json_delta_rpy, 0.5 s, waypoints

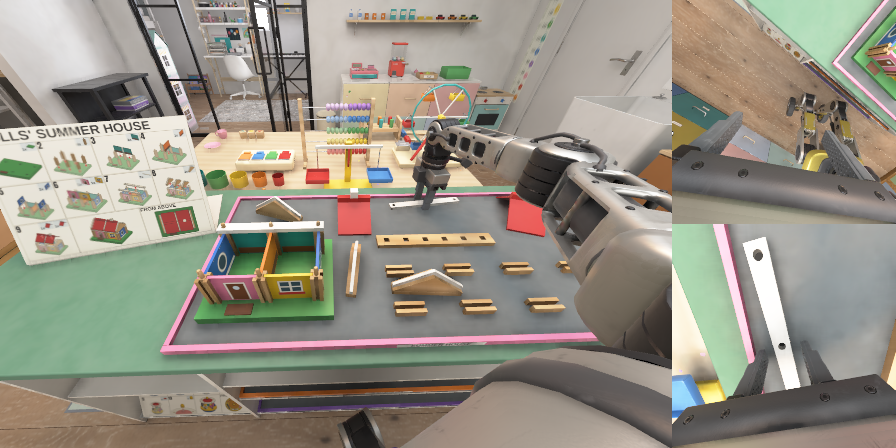R 518 -517 24, 0 0 -100, -96 28 0, 46. L 243 323 318, 0 0 -100, 0 -100 0, 110. Base. Head -25 42. Camera 116 -35 437, 67 -32 -67, -42 -91 0

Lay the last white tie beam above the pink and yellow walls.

{"right": {"position": {"x": 0.0, "y": 0.0, "z": -2.0}, "grip": 0.06}, "left": {"position": {"x": -0.2, "y": 0.2, "z": -0.1}, "rotation": {"roll": 0.0, "pitch": -0.1, "yaw": 0.1}}}
